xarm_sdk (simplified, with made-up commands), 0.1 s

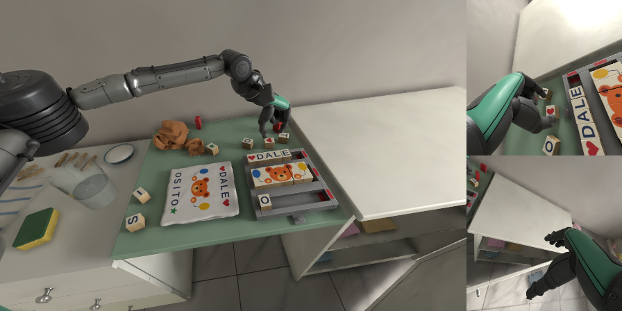R 353 -408 312, 0 0 -100, 100 0 0, 96, tips 15 -12 123, 21 106 124, 4 106 125, -13 107 122, -28 104 102. L 630 29 69, 0 0 -100, -60 80 0, 23, tips 15 -20 124, 15 -73 126, 7 -44 74, -10 -40 66, -22 -39 59. Base. Head 15 28. Camera 212 23 376, 68 22 -70, 24 -97 -7
right.set_servo_cartesian([353.2, -408.0, 311.9, 180.0, 0.0, 90.0])
right.set_gripper_position(850)
right.move_thumb(14.9, -12.0, 123.1)
right.move_index(21.1, 105.6, 124.2)
right.move_middle(3.9, 106.3, 125.3)
right.move_ring(-12.5, 106.7, 121.6)
right.move_little(-28.2, 104.4, 102.2)
left.set_servo_cartesian([630.5, 29.2, 69.5, 179.8, 0.0, -143.0])
left.set_gripper_position(206)
left.move_thumb(15.2, -20.3, 123.9)
left.move_index(15.2, -73.4, 125.5)
left.move_middle(6.6, -43.6, 74.1)
left.move_ring(-10.0, -40.4, 65.8)
left.move_little(-21.7, -38.9, 59.3)
base.move(0.0, 0.0, 0.0)
head.move(14.6, 28.2)

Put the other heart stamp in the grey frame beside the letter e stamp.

right.set_servo_cartesian([353.1, -408.1, 311.9, 180.0, 0.0, 90.0])
left.set_servo_cartesian([639.0, 37.2, 63.1, 180.3, -0.1, -158.5])
left.set_gripper_position(207)
left.move_thumb(15.3, -19.6, 123.9)
left.move_index(15.2, -73.3, 125.5)
left.move_middle(6.6, -43.7, 73.6)
left.move_ring(-10.0, -40.4, 65.9)
left.move_little(-20.8, -38.8, 59.2)
base.move(0.0, -0.1, 0.0)
